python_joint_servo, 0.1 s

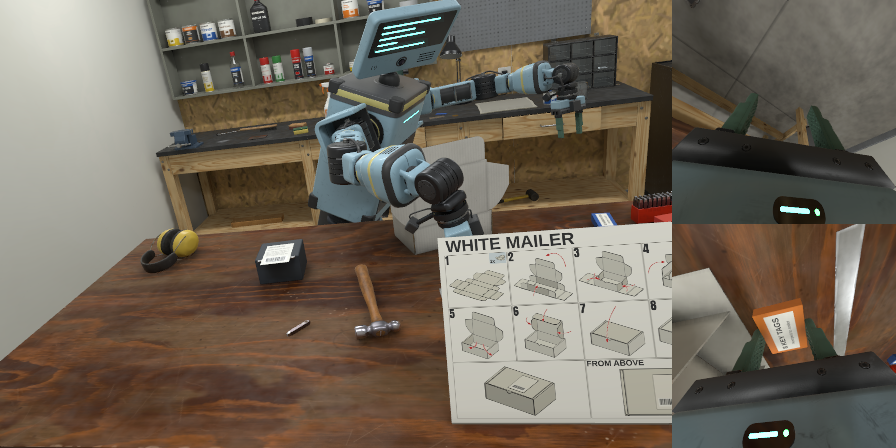R joints 125 74 -106 48 -74 80 -45, 480 -707 119, 25 10 -96, -30 95 2, 55. L joints 112 45 -83 67 -90 90 -24, 618 360 128, 9 -9 -99, 72 69 0, 70. Torso joints 453. Base. Camera 684 -1638 633, -44 82 -37, 90 41 -15
right.servo_j([2.189, 1.290, -1.855, 0.841, -1.292, 1.405, -0.781])
right.gripper.move(0.055)
left.servo_j([1.946, 0.780, -1.445, 1.163, -1.563, 1.579, -0.419])
left.gripper.move(0.070)
torso.move(0.453)
base.move(0.000, 0.000, 0.000)

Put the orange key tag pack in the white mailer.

right.servo_j([2.211, 1.285, -1.846, 0.831, -1.307, 1.434, -0.780])
right.gripper.move(0.046)
left.servo_j([1.925, 0.838, -1.418, 1.146, -1.605, 1.465, -0.162])
